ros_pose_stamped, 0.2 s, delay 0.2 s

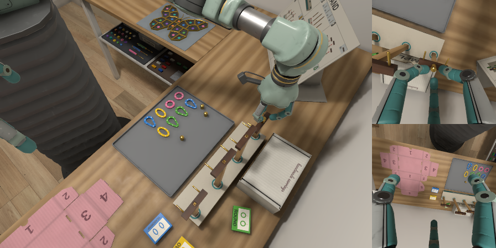R 453 23 436, 0 0 -100, 0 100 0, 142, tips 0 -82 147, 71 41 147, -71 41 147. L 544 547 157, 0 0 -100, -92 38 0, 23, tips 0 20 146, 17 -9 146, -17 -10 146. Base. Camera 742 191 690, -46 23 -86, 50 87 -3
right_pose: {position: {x: 0.4527, y: 0.0226, z: 0.4356}, orientation: {x: 0.000, y: -1.000, z: 0.001, w: 0.001}}
right_gripper: {position: 0.1421}
right_thumb: {thumb_x: 0.0000, thumb_y: -0.0818, thumb_z: 0.1467}
right_index: {index_x: 0.0707, index_y: 0.0408, index_z: 0.1467}
right_middle: {middle_x: -0.0707, middle_y: 0.0408, middle_z: 0.1467}
left_pose: {position: {x: 0.5441, y: 0.5467, z: 0.1574}, orientation: {x: -0.556, y: 0.831, z: 0.002, w: 0.000}}
left_gripper: {position: 0.0229}
left_thumb: {thumb_x: 0.0000, thumb_y: 0.0196, thumb_z: 0.1465}
left_index: {index_x: 0.0169, index_y: -0.0094, index_z: 0.1465}
left_middle: {middle_x: -0.0169, middle_y: -0.0097, middle_z: 0.1465}
base: {forward: 0.0000, left: 0.0000, turn_left: 0.000}

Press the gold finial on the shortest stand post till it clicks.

right_pose: {position: {x: 0.4526, y: 0.0225, z: 0.4356}, orientation: {x: 0.000, y: -1.000, z: 0.001, w: 0.000}}
left_pose: {position: {x: 0.5439, y: 0.5466, z: 0.1574}, orientation: {x: -0.556, y: 0.831, z: 0.002, w: 0.000}}
left_gripper: {position: 0.0124}
left_thumb: {thumb_x: 0.0000, thumb_y: 0.0131, thumb_z: 0.1465}
left_index: {index_x: 0.0118, index_y: -0.0067, index_z: 0.1465}
left_middle: {middle_x: -0.0118, middle_y: -0.0070, middle_z: 0.1465}
base: {forward: 0.0001, left: -0.0001, turn_left: 0.000}
